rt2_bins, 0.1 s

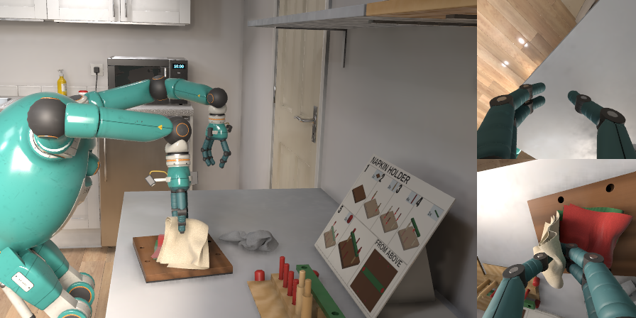R 409 -541 105, 3 -25 -97, 1 97 -25, 0, tips 0 -10 146, 12 4 146, -12 6 148. L 586 79 118, 0 1 -100, 64 -76 -1, 34, tips 0 26 145, 12 -25 146, -12 -25 146. Base. Camera 305 -1797 559, 19 96 -22, 98 -18 3

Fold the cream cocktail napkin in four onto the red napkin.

0 128 133 126 125 127 128 255 128 128 128 128 128 128 128 128 128 128 128 128 128 128 128 185 128 128 128 128 128 128 128 128 128 128 128 128
